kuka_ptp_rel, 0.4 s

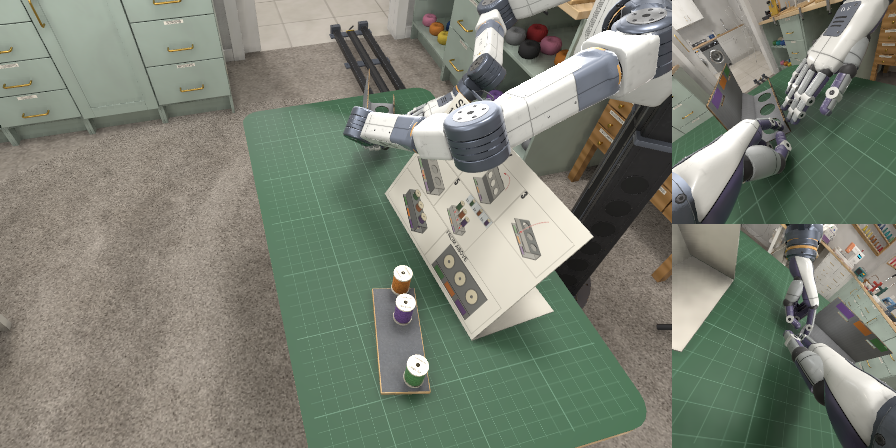R joints 54 12 -94 108 18 -80 76, 404 96 793, -1 0 -100, 92 40 -1, 27, tips 56 104 74, 27 144 97, 6 148 108, -17 146 96, -40 122 85. L joints 69 48 -99 77 -52 49 120, 515 201 783, -25 -12 -96, -33 94 -3, 0, tips 33 -78 94, 28 -115 119, 5 -40 64, -10 -38 59, -22 -38 55. Torso joints 698. Base. Camera 291 1112 1593, 24 -60 -76, -93 -37 0

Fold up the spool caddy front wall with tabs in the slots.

R: PTP_REL {A1 0.68, A2 -0.18, A3 -0.67, A4 -0.27, A5 0.36, A6 0.34, A7 0.63}
R: GRIP(31.8)
R: SET_middle({middle_x -1.1, middle_y 3.0, middle_z -5.0})
R: SET_ring({ring_x -0.6, ring_y -4.1, ring_z 5.0})
L: PTP_REL {A1 -0.04, A2 0.03, A3 0.01, A4 0.01, A5 0.01, A6 -0.03, A7 -0.05}
L: SET_index({index_x 0.0, index_y 3.4, index_z 1.2})
